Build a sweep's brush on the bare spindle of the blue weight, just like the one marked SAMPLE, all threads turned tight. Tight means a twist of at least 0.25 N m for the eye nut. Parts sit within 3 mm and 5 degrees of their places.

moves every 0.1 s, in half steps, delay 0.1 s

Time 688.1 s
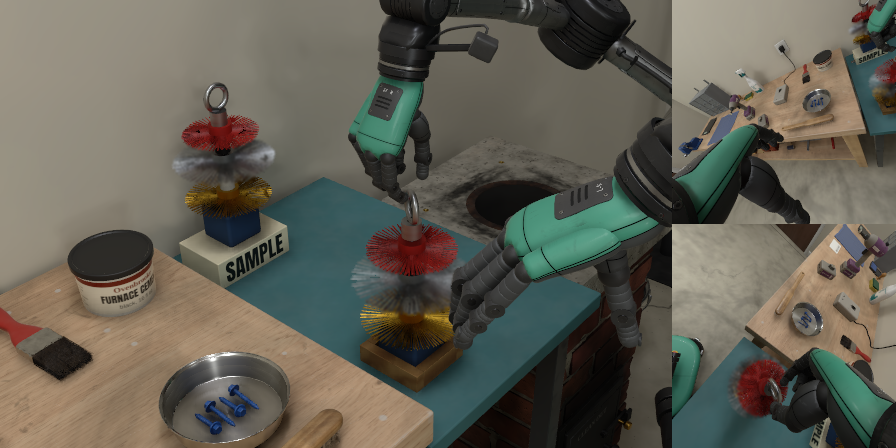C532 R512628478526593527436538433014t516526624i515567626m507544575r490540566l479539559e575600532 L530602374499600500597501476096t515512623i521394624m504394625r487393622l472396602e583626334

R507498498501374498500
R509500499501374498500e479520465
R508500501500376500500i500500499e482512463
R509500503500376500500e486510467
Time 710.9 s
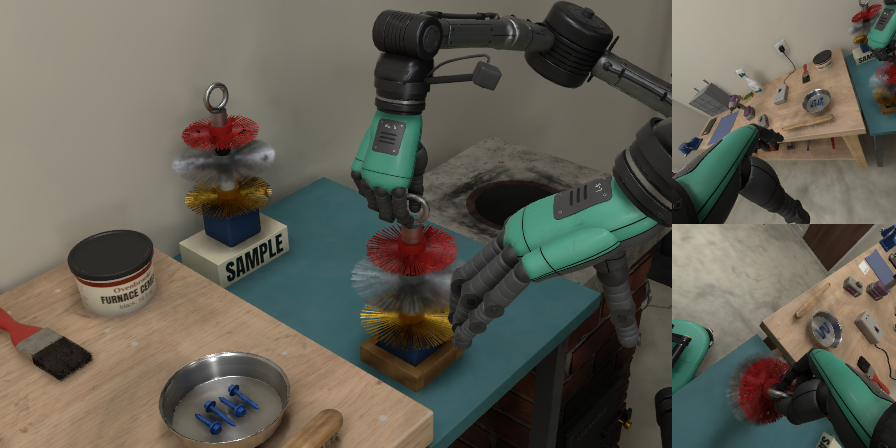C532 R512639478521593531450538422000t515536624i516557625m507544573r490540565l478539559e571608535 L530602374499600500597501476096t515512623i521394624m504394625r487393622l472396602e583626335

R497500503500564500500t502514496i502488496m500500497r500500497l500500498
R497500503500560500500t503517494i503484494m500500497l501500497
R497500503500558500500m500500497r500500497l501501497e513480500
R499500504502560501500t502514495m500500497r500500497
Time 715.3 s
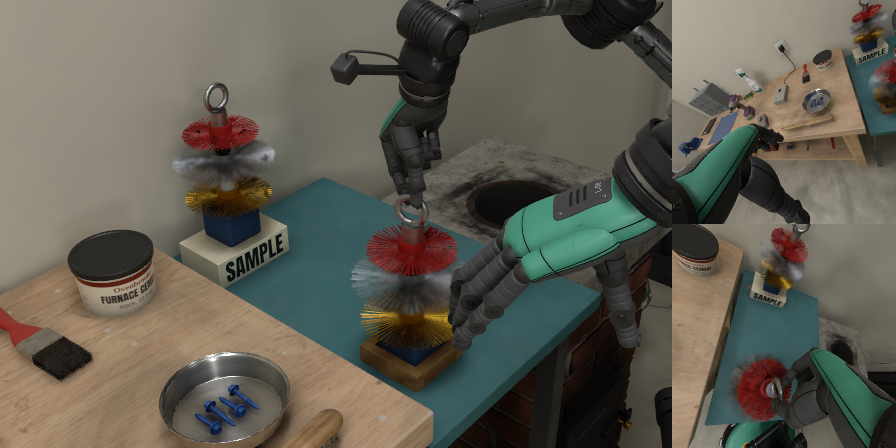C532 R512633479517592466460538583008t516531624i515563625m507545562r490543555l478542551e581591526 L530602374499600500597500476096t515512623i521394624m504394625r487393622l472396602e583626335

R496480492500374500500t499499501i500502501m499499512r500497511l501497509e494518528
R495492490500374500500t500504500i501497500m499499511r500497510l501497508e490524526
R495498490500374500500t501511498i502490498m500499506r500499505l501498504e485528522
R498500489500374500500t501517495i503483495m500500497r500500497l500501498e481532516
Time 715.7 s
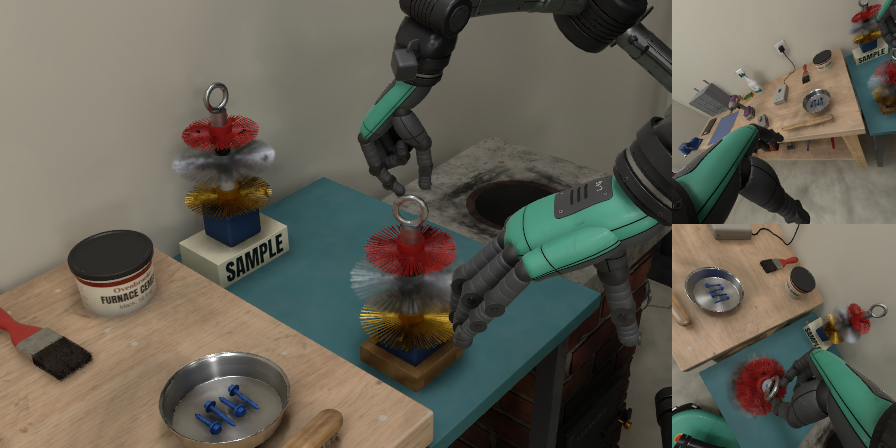C532 R512629479537593491410538522007t515533624i515565625m506543572r490540565l479539558e580594531 L530602375499600500597500476096t515512623i521394624m504394625r487393622l472396602e583626335

R502500488500374500500t501514495i503484495m500500497r500500497l501500497e481534512
R505500491500376500500t500507498i501493498m500500497r500500497l501501498e477534504
R506498496498376499500t499489503i498508503m500500502r500500502l500500502e478532496
R506500496498374499500
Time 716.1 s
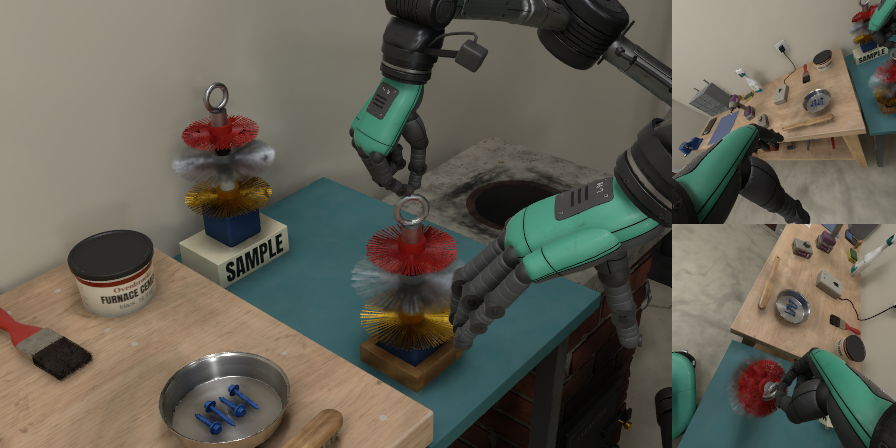C532 R512629478530593523427538443000t516542621i517554623m506543569r490541561l479540555e575601533 L530602374499600500597501476096t515512623i521394624m504394625r487393622l472396602e583625334

R506500496500382500500
R504500495500424500500m500500502r500500502l500500502
R503500499500470500500m500500502r500500502
Rm500500502r500500502
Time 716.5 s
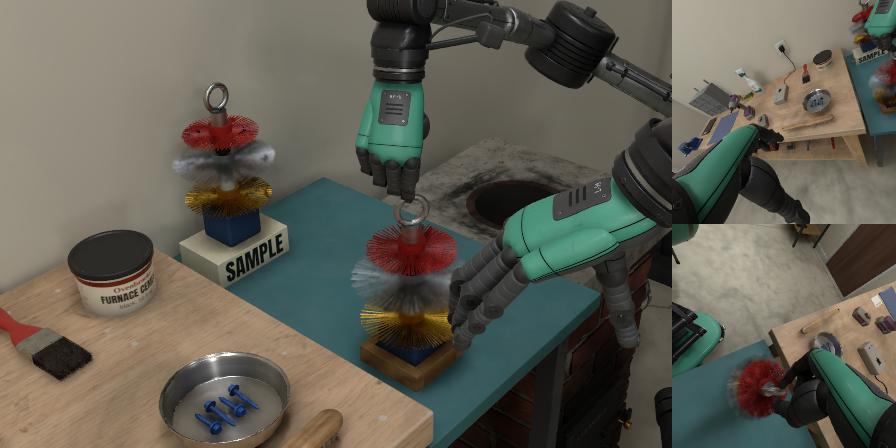C532 R512629478510593536476537410005t515532624i515561625m506543571r490541564l478540558e571606530 L530603374499600500597500476096t515512623i521394624m504394625r487393622l472396602e583626335

R501498503m500500502
Rl501499501
hold
R500508500500506500500
R500524500500514500500e503502514
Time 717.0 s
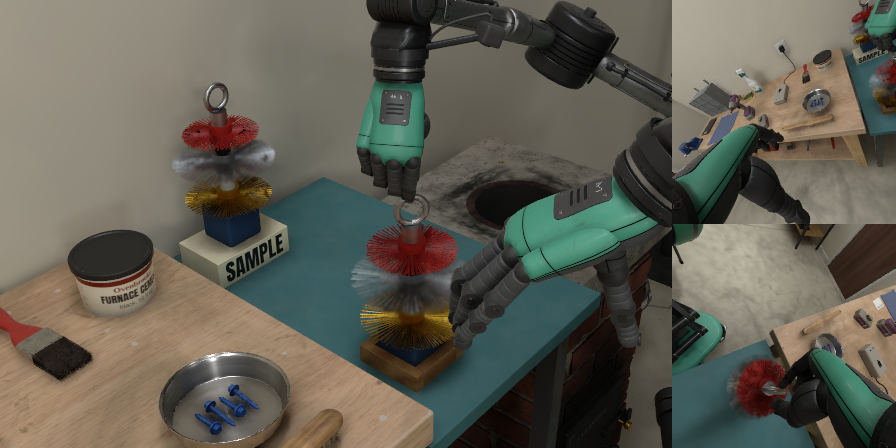C532 R512629478509593536478537410005t515532624i515562625m506543574r490540566l479539559e570606530 L530602374499600500597501476096t515512623i521394624m504394625r487393622l472396602e583626335

R499538502500522500500e506506524
R499544502500524500500
R497538501500534500500t500502500i500498500
R496522500500550500500t500505499i501495499m500500499l500500499
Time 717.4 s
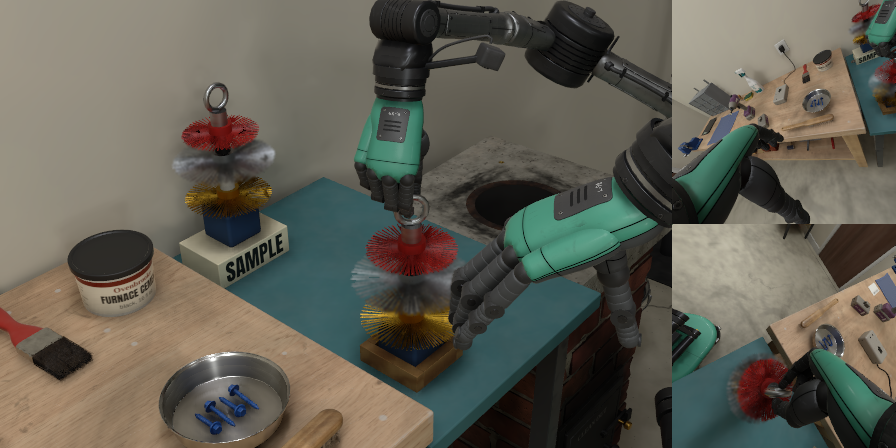C532 R512636478514593535466537413005t515532624i515562625m506543574r490540566l479539560e571608534 L530603374499600500597500476096t515512623i521394624m504394625r487393622l472396602e583626335

R496506500500564500500t500501500i500498500m500501500l500501500
R499502504500568500500t500503499i500497499e516480510
R499502504500566500500t502509497i501491497m500500498r500500498l500500498
R498500506500562500500t503512496i502489496m500500497r500500497l500500497
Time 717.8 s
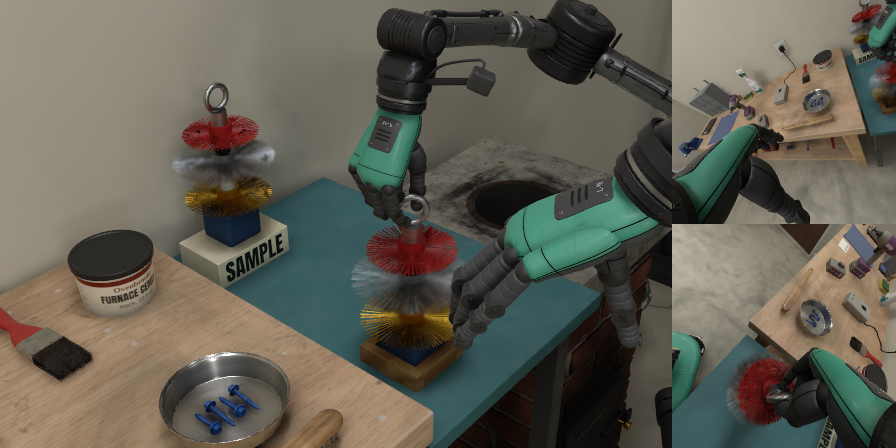C532 R512639478527593526435537434004t514532624i516560625m506544574r490540566l479539560e573606536 L530602374499600500597501476096t515512623i521394624m504394625r487393622l472396602e583626335

R498500506502560501500t502512497i502487496m500500497r500500497
R499500504502558501500t501512497i502486495m500500497r500500497l501501497e513482500
R500498504500558500500t501512497i503485494m500500497r500500497
R500498504500558500500m500500497r500500497l501501498
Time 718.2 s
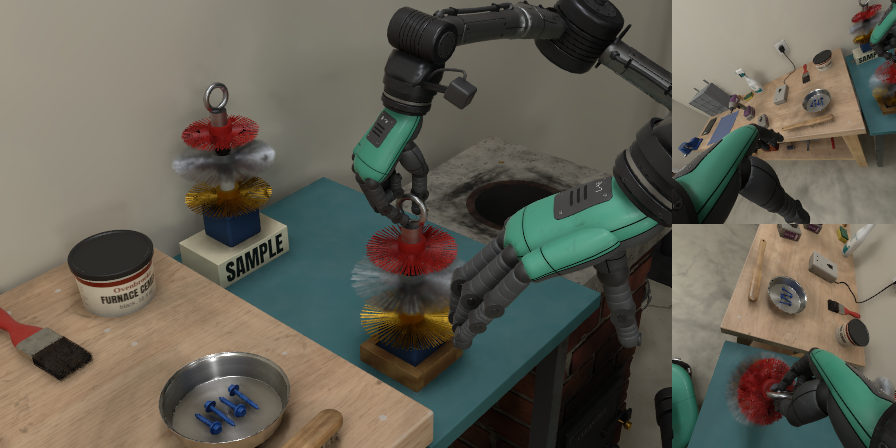C532 R512639478535593513413537468000t515537623i516558625m506544570r490540562l479540556e575603537 L530602374499600500597501476096t515512623i521394624m504394625r487393622l472396602e583626335

R500500504500558500500i503484493m500500497r500500497l500500498e509480493
R500500504501560498500t501511496m500500497l500500498
R500500504501560498500i501486494m500500497r500501497l500500498
R500500504501558498500t502512496i501487495m500500497l500501498
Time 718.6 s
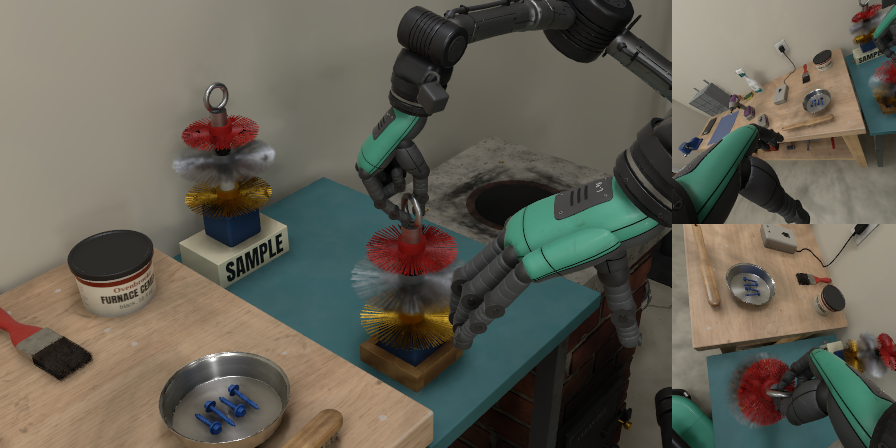C532 R512639478536593497407537506000t515538623i518556624m507544567r490540559l479540553e578599537 L530602374499600500597501476096t515512623i521394624m504394625r487393622l472396602e583625334

R502500505501558498500e506482483
R502500507501558498500m500501498r499501499
R504500508501558498500
R504500506499558497500
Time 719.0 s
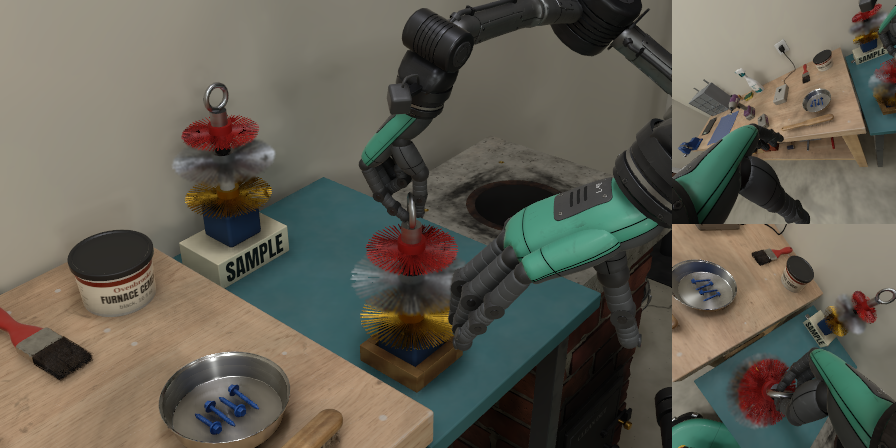C532 R512639478533593484415536539000t514538623i517556624m507544564r490541557l479541552e579596534 L530603374499600500597500476096t515512623i521394624m504394625r487393622l472396602e583626334

R504500506500560496500r500502499e501488479
R504500506500560496500
R507500505499560497500
R507500505499558497500
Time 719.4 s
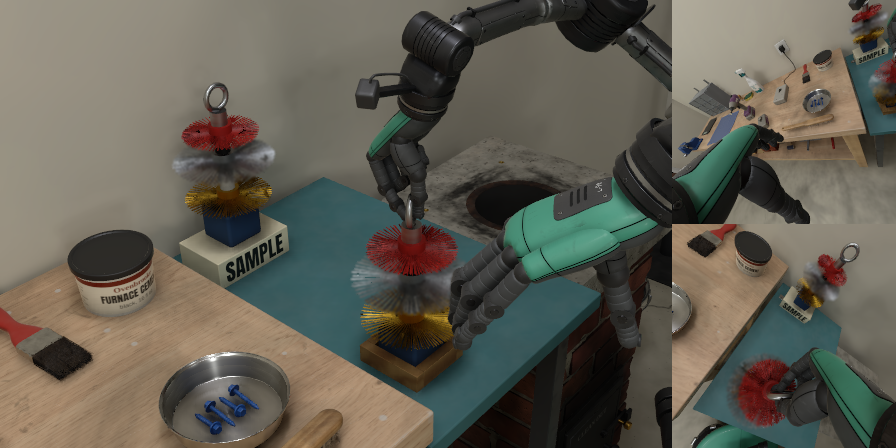C532 R512639479522593471442537573000t512537623i517556624m507545563r490543556l478541551e580593531 L530602374499600500597501476096t515512623i521394624m504394625r487393622l472396602e583625334

R507500505500558496500e499494478
R508502503500558496500e498494476
R508500501497560497500e497496480
R508500501497560497500e496498482
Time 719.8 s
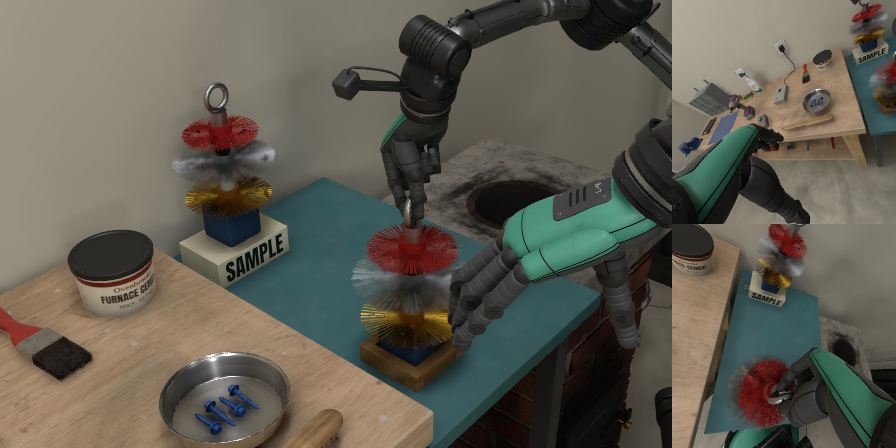C532 R512639479510593465472536589000t509536623i518556624m507545563r490543556l478541551e580592527 L530603374500600500597500476096t515512623i521394624m504394625r487393622l472396602e583626334

R508502501498560495500e495500479
R509502499498558495500e494502481
R510500497497550497500e495502485
R508500496495536496500e495502490
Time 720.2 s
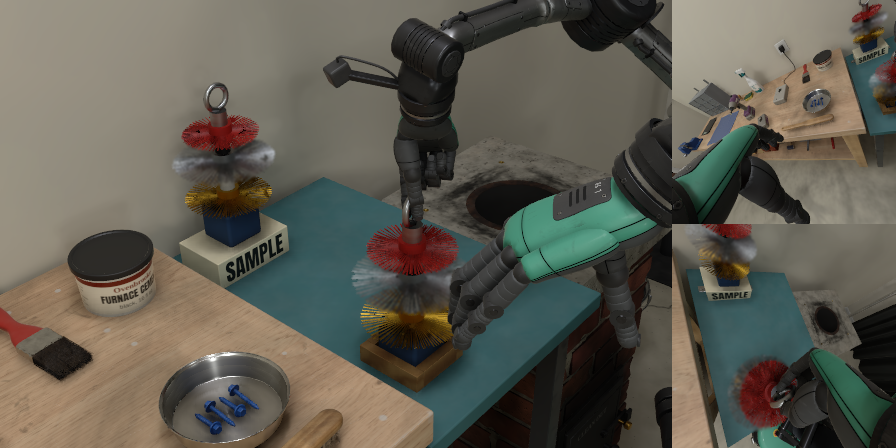C532 R512639479492593464515536592000t505536622i518555624m507545563r490543556l478541551e580591523 L530603374499600500597500476096t515512623i521394624m504394625r487393622l472396602e583626335

R504500500497526497500
R504500501497520497500
R504500501497520497500
R504500500497520497500
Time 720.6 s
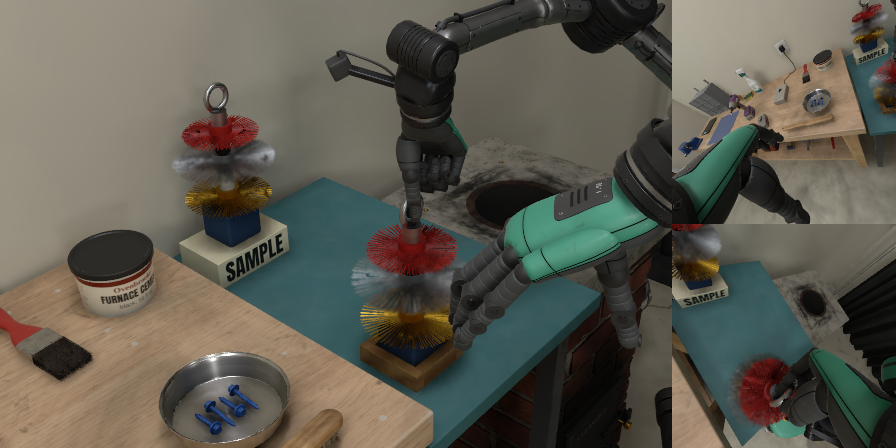C532 R513639479485593466534537587000t507538622i518549622m507545563r490543556l478541551e579591521 L530603374499600500597501476096t515512623i521394624m504394625r487393622l472396602e583626335

R504500500498520499500
R504500500498520499500
R504500500498520499500
R504500500499518497500
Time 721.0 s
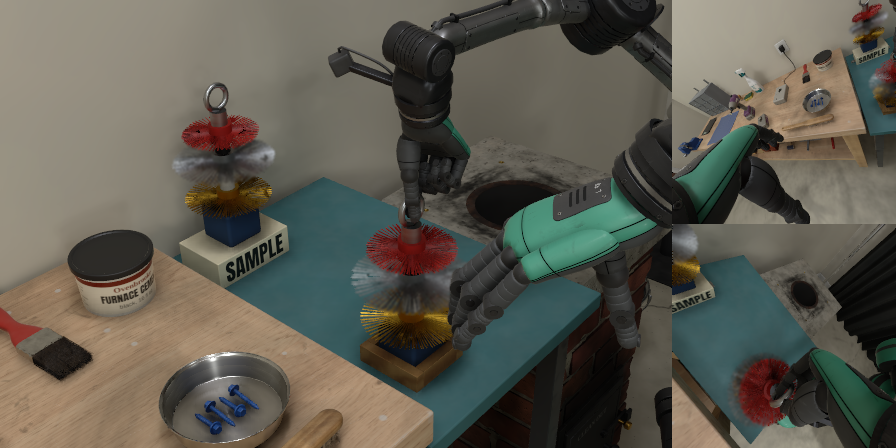C532 R513639479481593468545537581000t507538622i518549622m507545563r490543556l478541551e579591520 L530603374499600500597500476096t515512623i521394624m504394625r487393622l472396602e583626335

R504500500499518497500
R502498501500500500500
hold
hold
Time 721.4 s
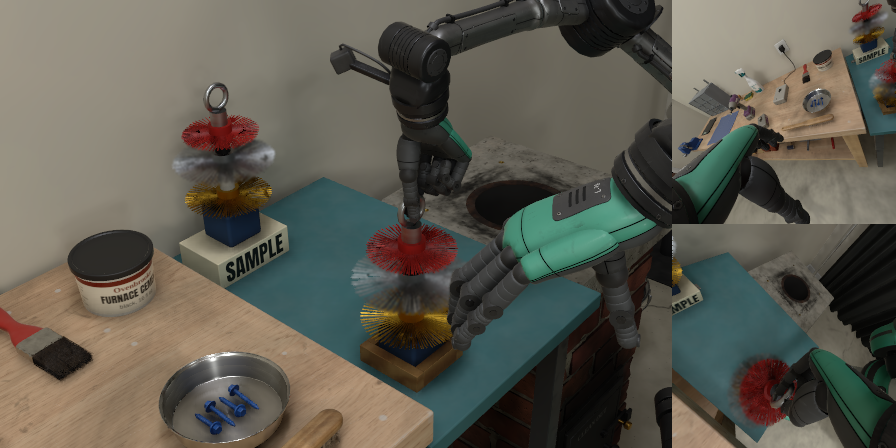C532 R512639479479593470551537578000t506538622i518549622m507545563r490543556l478541551e578591520 L530603374500600500597500476096t515512623i521394624m504394625r487393622l472396602e583626335

hold
hold
R501498503498482499500t510512497
R499498502498462499500t510508498i500498499m500499501r500499501
R497496503497440497500t508498501i498508502m500500502r500499502l501499503
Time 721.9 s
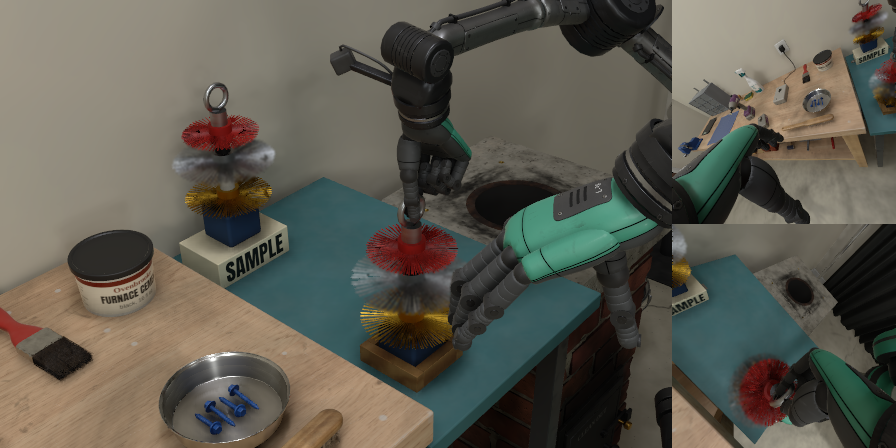C532 R512639479480593469546537581000t507539622i518549622m507545563r490543556l478541551e579591520 L530603374499600500597500476096t515512623i521394624m504394625r487393622l472396602e583626335

R496494505497422497500t507488502i497518503m500497507r500496506l501498507e505500521
R494490504499414497500t505485502i497519503m500499507r500498505l500499505
R492480504498412499500t504493502i498511503r500499504
R494454511498414499500t502493501i499510502m500500502r500500502l500500502
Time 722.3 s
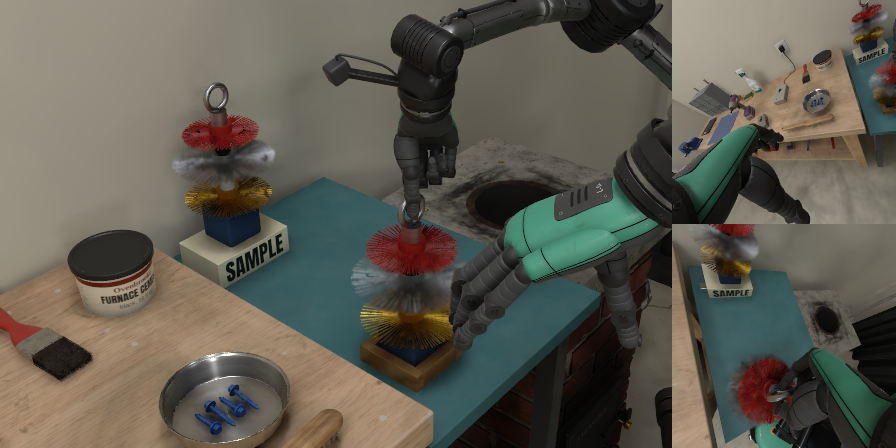C532 R513638479499593463502537593008t514529624i516562624m507543569r490540561l479540557e580592524 L530603374499600500597501476096t515512623i521394624m504394625r487393622l472396602e583626335

R497426526500418500500t500492500i500509500m500500502r500500502l501499503e517490523
R503430561500426500500t500487500i500513500m500500502r500500502e525490543
R507452592500434500500t499486500i500513500m500500502r500500502l500500501e530500569
R506470611500438500500m500500502r500500502e530510579
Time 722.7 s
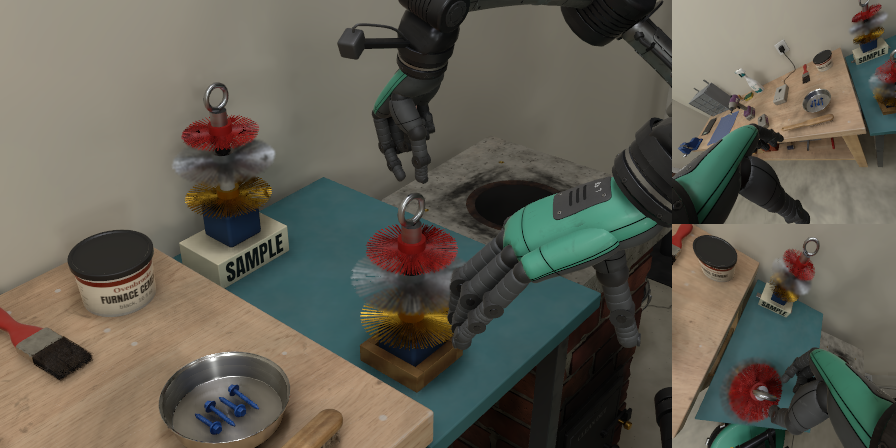C532 R513626485520593468451538578025t515519624i515576626m507543572r490540564l479539559e582591531 L530602374499600500597501476096t515512623i521394624m504394625r487393622l472396602e583626335

R507472609500442500500e529514571
R505476589500452500500e523514553
R504482563500464500500e517510534
R503490533500480500500e508506518
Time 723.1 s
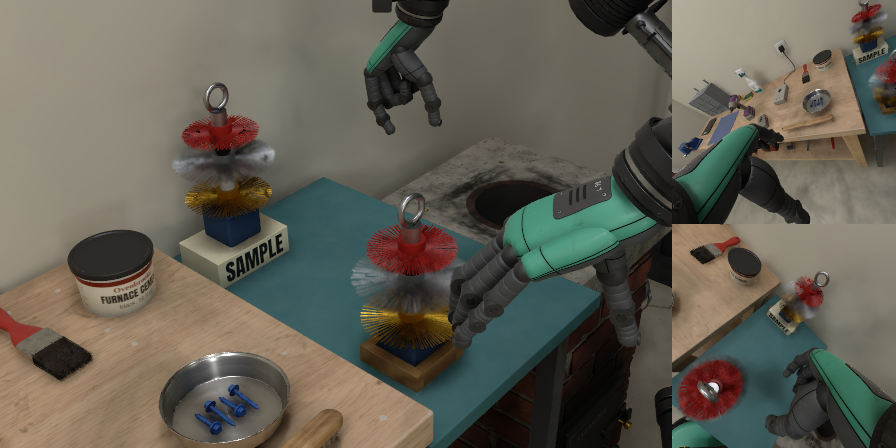C532 R514620507531592478424538552039t515509625i515584626m507543574r490540566l478539560e588593545 L530603375500600500597500476096t515512623i521394624m504394625r487393622l472396602e583626335

R502496511
hold
hold
hold
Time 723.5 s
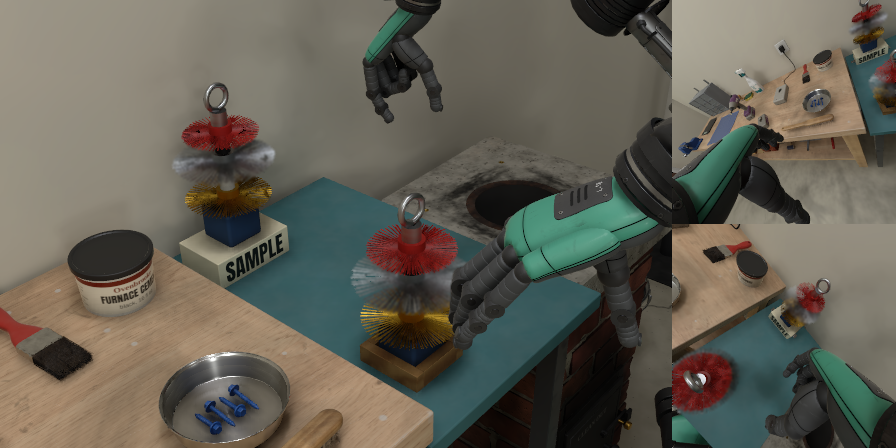C532 R515619512533592480419538545039t515509625i515584626m507543574r490540566l478539560e589594547 L530602374499600500597501476096t515512623i521394624m504394625r487393622l472396602e583626335

hold
hold
hold
hold
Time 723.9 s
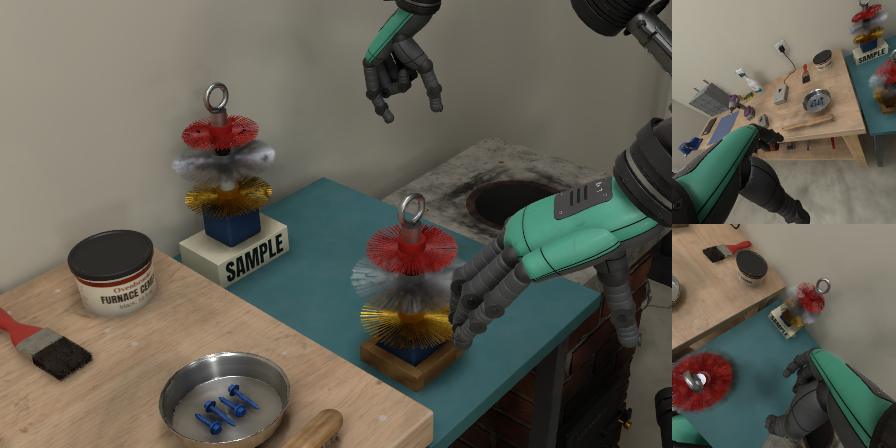C532 R515619512533592480420538546039t515509625i515584626m507543574r490540566l478539560e589594547 L530602374499600500597501476096t515512623i521394624m504394625r487393622l472396602e583626335

hold
hold
hold
hold
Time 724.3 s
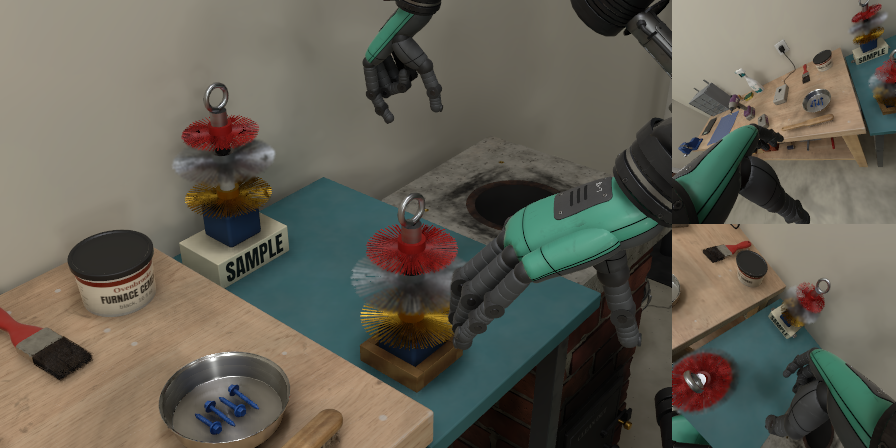C532 R515619512533592480420538546039t515509625i515584626m507543574r490540566l478539560e589594547 L530602374499600500597501476096t515512623i521394624m504394625r487393622l472396602e583626335

done
